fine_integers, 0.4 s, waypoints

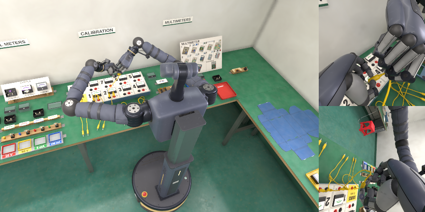R 507 177 334, 26 50 -82, -85 52 5, 12, tips 17 28 106, 18 66 108, 6 43 75, -10 40 66, -21 39 59. L 514 196 292, -30 -49 -82, -86 51 0, 1, tips 18 -34 107, 18 -56 109, 6 -45 63, -10 -43 56, -22 -42 51. Base. Camera -568 426 1343, 55 -30 -78, -38 -92 8
50693,17746,33421,-12543,22801,4514,1153,1728,2802,10603,1756,6566,10813,625,4343,7452,-975,4023,6576,-2147,3938,5939,51437,19571,29210,12796,-22418,3964,114,1762,-3447,10709,1842,-5606,10894,649,-4517,6276,-1009,-4333,5552,-2188,-4162,5085,0,0,0

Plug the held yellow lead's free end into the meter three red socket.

50720,18840,33384,-12970,22358,4414,1134,1732,2780,10614,1755,6557,10815,624,4352,7471,-977,4024,6561,-2146,3900,5907,51447,19553,29270,12797,-22417,3966,0,1922,-5724,9025,2389,-3496,9195,652,-4440,6328,-1043,-4279,5557,-2146,-4160,5083,-2,0,1
